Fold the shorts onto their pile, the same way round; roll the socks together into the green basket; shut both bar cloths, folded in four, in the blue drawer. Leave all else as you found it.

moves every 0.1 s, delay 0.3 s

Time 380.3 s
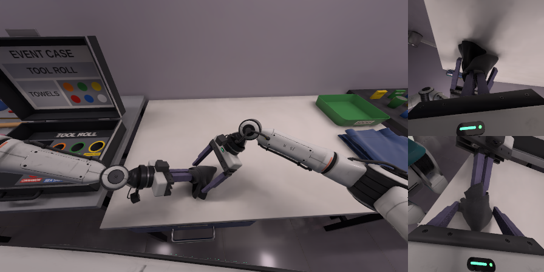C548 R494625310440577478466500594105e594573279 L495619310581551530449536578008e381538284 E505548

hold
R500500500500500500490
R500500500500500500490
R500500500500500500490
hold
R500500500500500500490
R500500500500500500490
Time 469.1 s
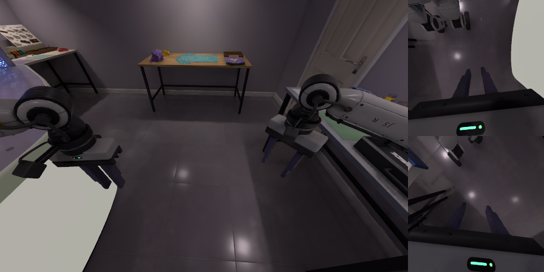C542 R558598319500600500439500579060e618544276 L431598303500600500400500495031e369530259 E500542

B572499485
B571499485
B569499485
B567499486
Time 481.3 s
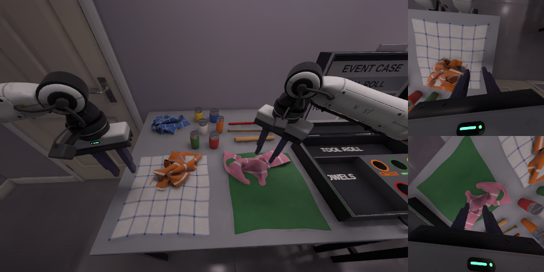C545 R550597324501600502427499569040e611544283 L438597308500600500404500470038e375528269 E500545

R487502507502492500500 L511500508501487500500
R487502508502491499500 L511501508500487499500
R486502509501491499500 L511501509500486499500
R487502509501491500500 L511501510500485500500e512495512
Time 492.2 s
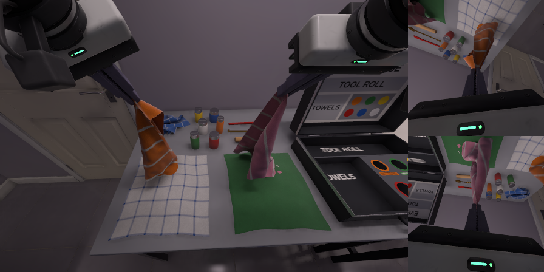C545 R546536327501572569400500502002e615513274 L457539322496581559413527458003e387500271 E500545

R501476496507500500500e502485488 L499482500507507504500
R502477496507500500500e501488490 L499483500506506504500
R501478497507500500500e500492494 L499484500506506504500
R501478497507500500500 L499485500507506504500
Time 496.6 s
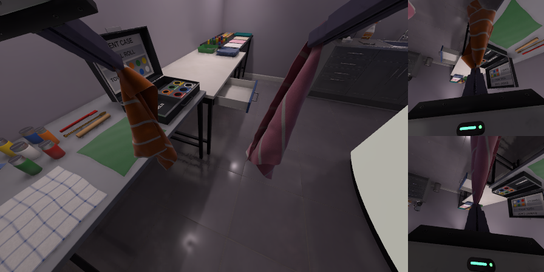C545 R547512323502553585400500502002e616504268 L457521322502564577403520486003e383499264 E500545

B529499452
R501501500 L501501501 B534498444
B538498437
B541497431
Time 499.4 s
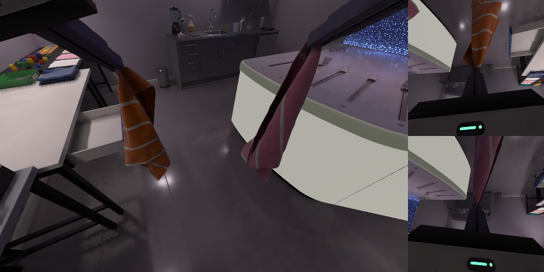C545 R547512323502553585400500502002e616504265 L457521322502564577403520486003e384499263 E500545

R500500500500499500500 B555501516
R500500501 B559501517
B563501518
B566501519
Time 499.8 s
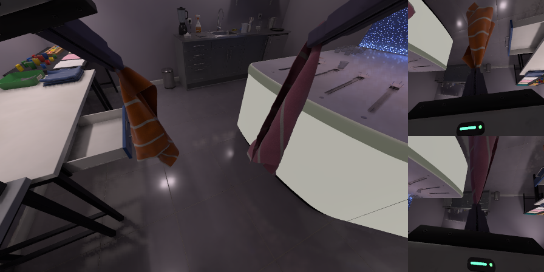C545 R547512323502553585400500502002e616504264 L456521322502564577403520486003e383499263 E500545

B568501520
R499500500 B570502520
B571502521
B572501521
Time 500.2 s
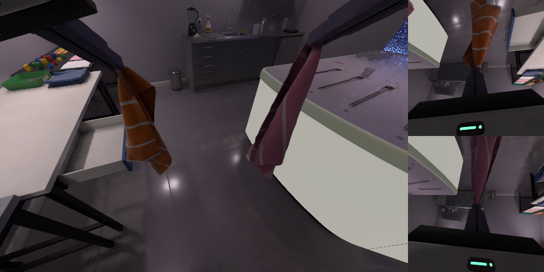C545 R547512323501553585400500501002e617504263 L457522322502564577403520486003e384499262 E500545

B572501521
L500500500 B572501520
B571501520
L499500500500499500500 B570502520
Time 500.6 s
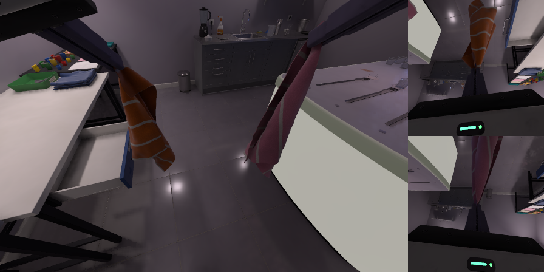C545 R547512323501553585400500501002e616504267 L457522322502564577403520486003e383499265 E500545

B569502520
B566501519
B563501518
B560501518
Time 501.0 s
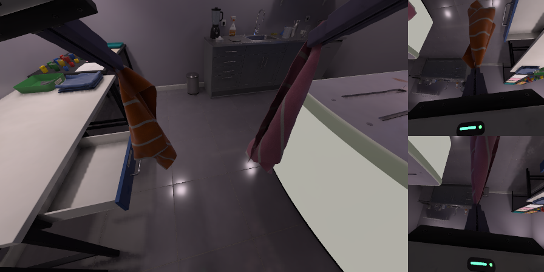C545 R547512323501553585400500501002e617504263 L456522322501564577403520485003e384499262 E500545

B556501517
L500500500 B552501515
B548500513
B543500512
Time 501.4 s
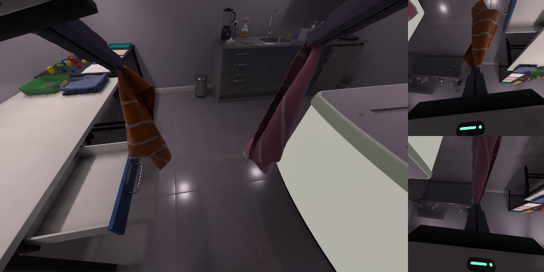C545 R547512323501553585400500501002e616504263 L456522322501564577403520485003e384499262 E500545

B537500511
B532501510
B527500508
B521500506
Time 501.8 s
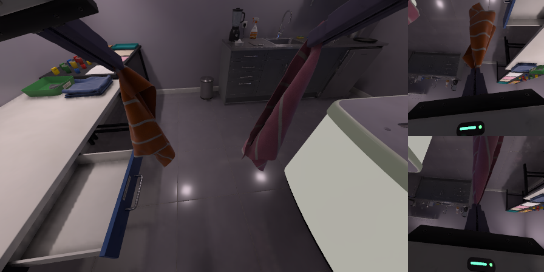C545 R547512323501553585400500501002e616504267 L456522322501564577403520485003e383499264 E500545

B515500504
B508500502
B504500501
B505500501
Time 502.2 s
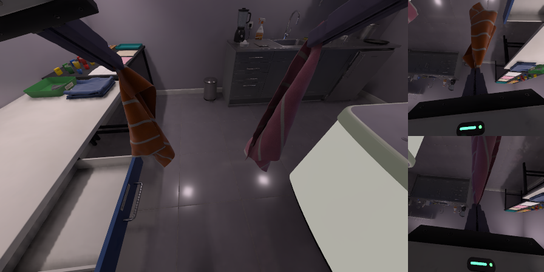C545 R547512323501553585400500501002e616504266 L456522322501564577403520485003e384499264 E500545

B512500502
B520500503
B528500504
B536500505
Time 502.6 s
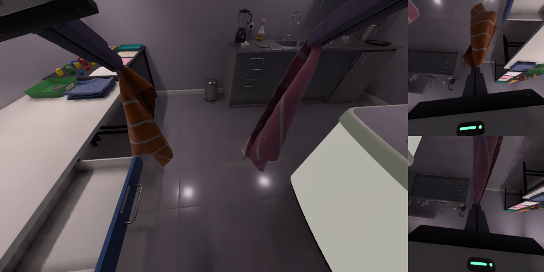C545 R547511323501553585400500501002e616504268 L456521322501564577403520485003e383499265 E500545

B542500506
B548500507
B553501508
B558501508
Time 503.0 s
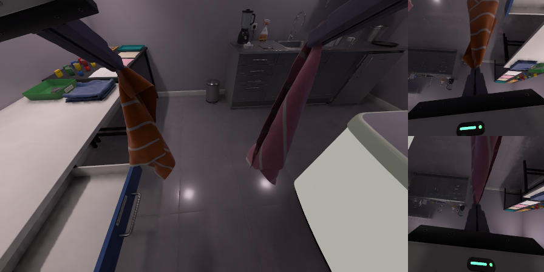C545 R547512323501553585400500501002e616504268 L456521322501564577403520485003e383499265 E500545

B562500509
B565500509
B568501510
B569501510
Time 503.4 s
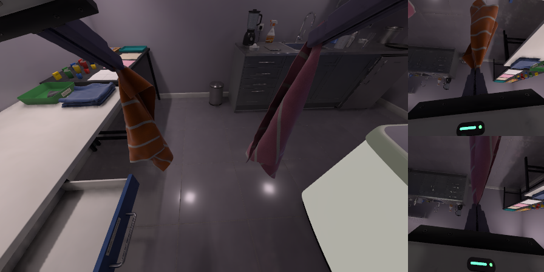C545 R547512323501553585400500501002e616504267 L456522322501564577403520485003e384499265 E500545

B570501510
B570501510
B569500510
B567500510
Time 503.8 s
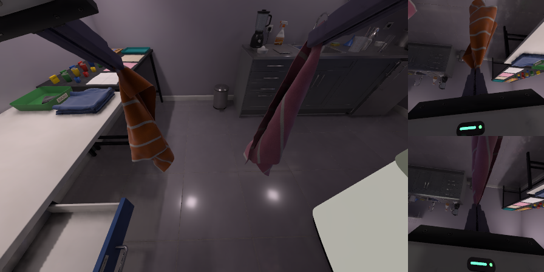C545 R547512323501553585400500501002e616504267 L456522322501564577403520485003e384499265 E500545

B564501509
B561501509
B556500508
B551500508
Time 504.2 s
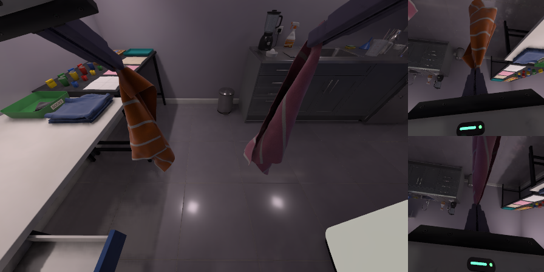C545 R547512323501553585400500501002e616504267 L456522322501564577403520485003e383499265 E500545

B546500507
B540500506
B533500505
B526501504
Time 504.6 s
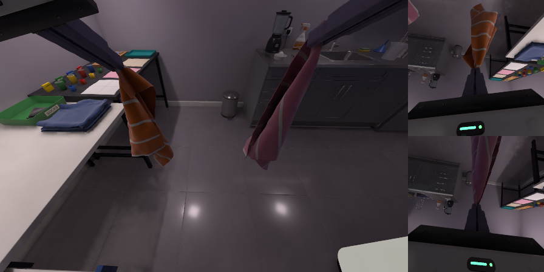C545 R547512323501553585400500501002e616504264 L456522322501564577403520485003e383499262 E500545

B518500502
B511500501
hold
hold
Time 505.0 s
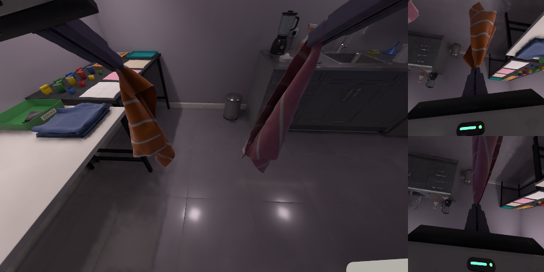C545 R547512323501553585400500501002e616504266 L456522322501564577403520485003e384499264 E500545

hold
hold
hold
hold
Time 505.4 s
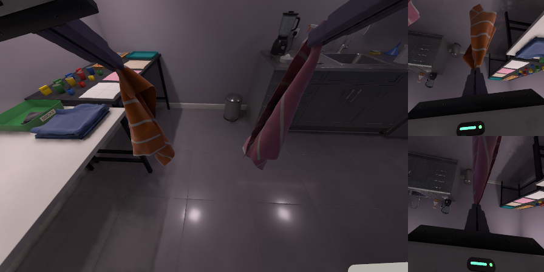C545 R547512323501553585400500501002e616504267 L456522322501564577403520485003e384499265 E500545

hold
hold
E507500
E529498
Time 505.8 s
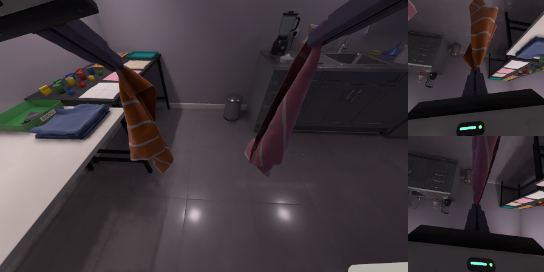C545 R547512323501553585400500501002e616504267 L456522322501564577403520485003e383499265 E500545

E561495
E590492
E606491
E602491
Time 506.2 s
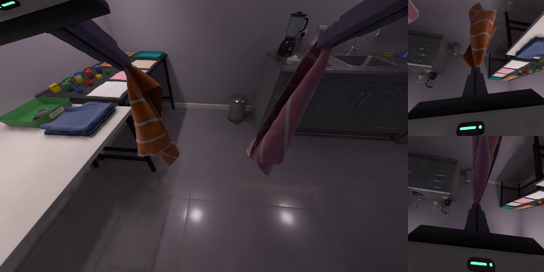C544 R557512317510553584401500512002e619504255 L466522326509564576402520495003e388499277 E506545

E579493
hold
hold
hold
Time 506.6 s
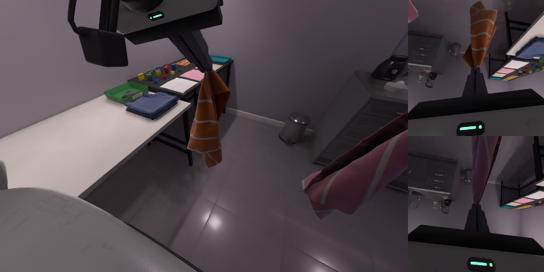C542 R585512288541553574413500549002e620505206 L505522331538564567408520533003e414500315 E529543

hold
hold
hold
hold
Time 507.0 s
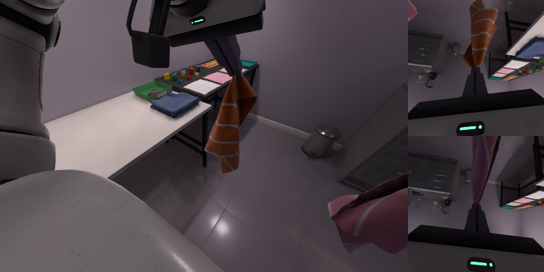C542 R591513278549553569419500558002e616505193 L516523329545564562412520543003e424500324 E535542

hold
hold
hold
hold
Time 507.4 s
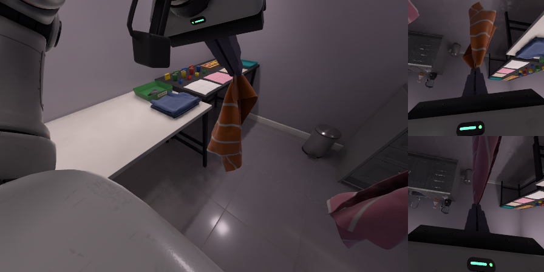C542 R591513278549553569419500558002e616505193 L516523329545564562412520543003e424500324 E535542

hold
hold
hold
hold
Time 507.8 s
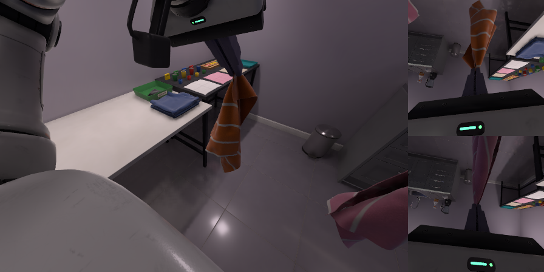C542 R591513278549553569419500558002e616505193 L516523329545564562412520543003e424500324 E535542

hold
hold
hold
hold
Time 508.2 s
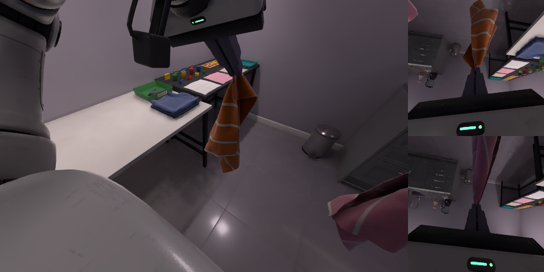C542 R591513278549553569419500558002e616505193 L516523329545564562412520543003e424500324 E535542

hold
hold
hold
hold
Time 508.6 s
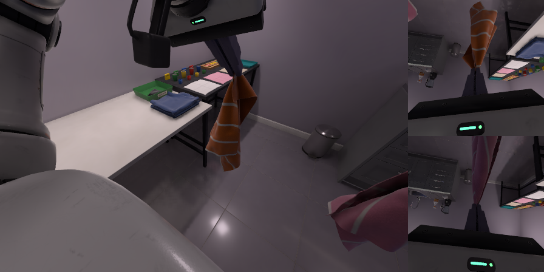C542 R591513278549553569419500558002e616505193 L516523329545564562412520543003e424500324 E535542

hold
hold
hold
hold
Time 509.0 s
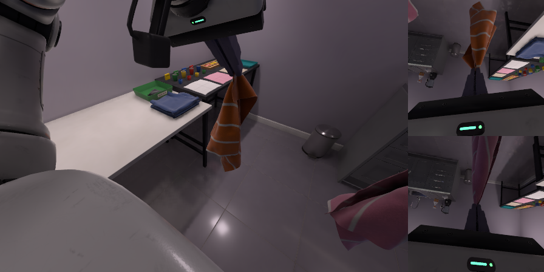C542 R591513278549553569419500558002e616505193 L516523329545564562412520543003e424500324 E535542

hold
B501500502
B510500512
B526501529
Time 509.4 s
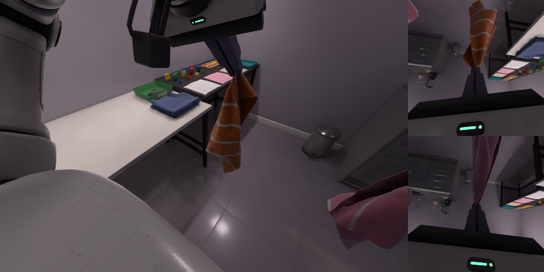C542 R591513278549553569419500558002e616505193 L516523329545564562412520543003e424500324 E535542

R501501504 B541502546
L501503505 B548502555
B548502555
L498499499 B540502546
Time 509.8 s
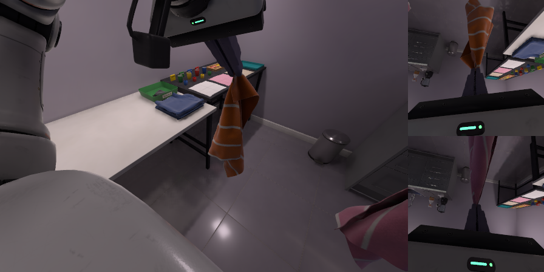C542 R591512278549553569419500558002e615505190 L516522329545564563412520543003e425500324 E535542

B526501531
L499499498 B510500513
L500498496 B503500505
R499499495 B505500509
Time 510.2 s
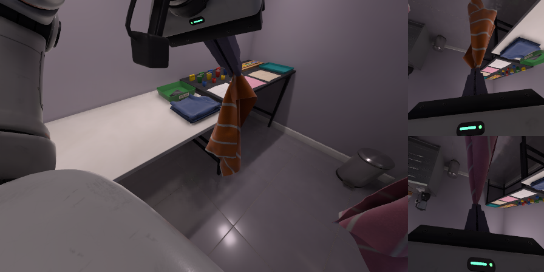C542 R591513278549553569419500558002e615505190 L516523329545564562412520543003e424500323 E535542

B511500519
R501502504 B517501528
L500501502 B523501536
R499499501 B527501542
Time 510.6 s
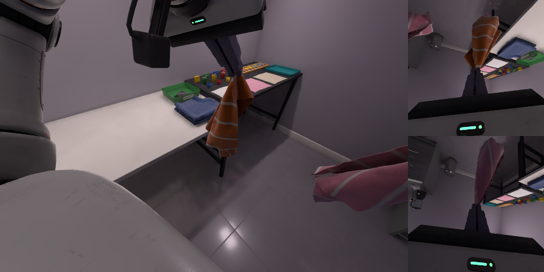C542 R591513278549553569419500558002e616505193 L516522329545564562412520543003e425500325 E535542

B530501549
L500501501 B534501555
L499500501 B538502560
B541503565
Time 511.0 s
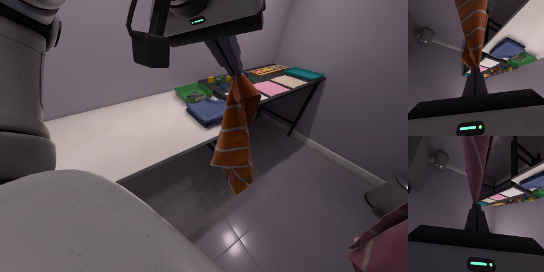C542 R591513278549553569419500558002e615505190 L516523329545564562412520543003e425500324 E535542

B543503570
R499500501 B545503574
L499500500 B547503577
B549504579
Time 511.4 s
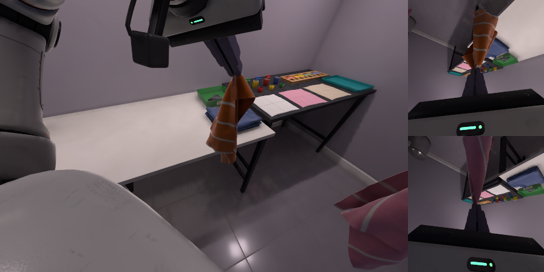C542 R591513278549553569419500558002e614505188 L516523329545564562412520543003e425500324 E535542

B550504581
R499500501 B550504582
B550504582
B550504581
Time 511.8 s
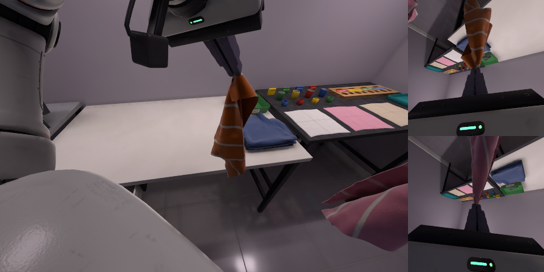C542 R591513278549553569419500558002e616505194 L516523329545564562412520543003e423500324 E535542

B549503580
B547503578
B546503574
B544503570
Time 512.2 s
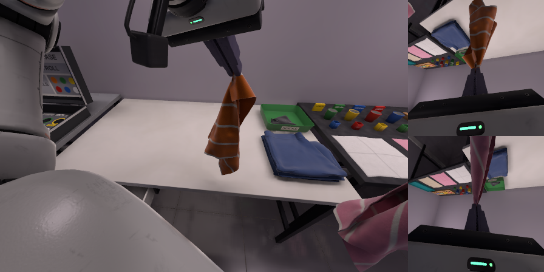C542 R591513279549553569419500558002e614505188 L516523329545564562412520543003e425500324 E535542

B541503567
B538502562
B535502556
B531501550
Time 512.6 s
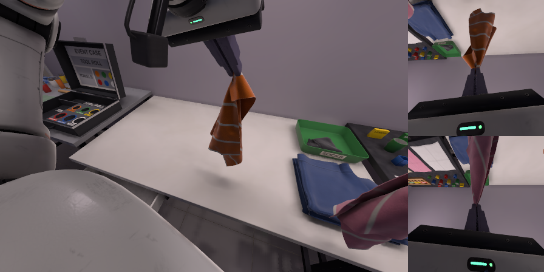C542 R591513279549553569419500558002e614505188 L516523329545564562412520543003e425500324 E535542

R500500499 L500500500 B526501544
B522501537
R500499498 B518501529
L500500499 B514500522
